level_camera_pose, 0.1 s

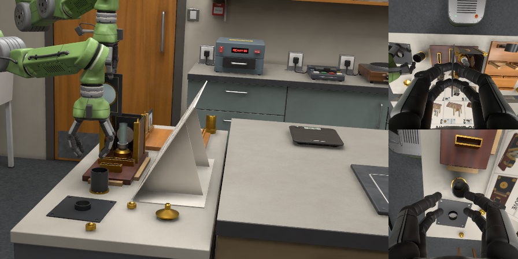R -249 427 1371, 0 100 0, 100 0 4, 42, tips 19 -29 147, 18 29 147, -18 29 147, -18 -29 147. L -248 253 1579, 0 100 0, 10 0 99, 0, tips 18 5 145, 18 -7 146, -18 -7 146, -18 5 145. Base. Camera 543, 1 25 97, 100 -6 0
R438607593500600500600500504042t500500500i500500500m500500500r500500500 L438563645500600500510500599000t500500500i500500500m500500500r500500500 B500500500

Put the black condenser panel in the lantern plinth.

L439563645500600500510500599000t500474482i500541469m500541469r500462471
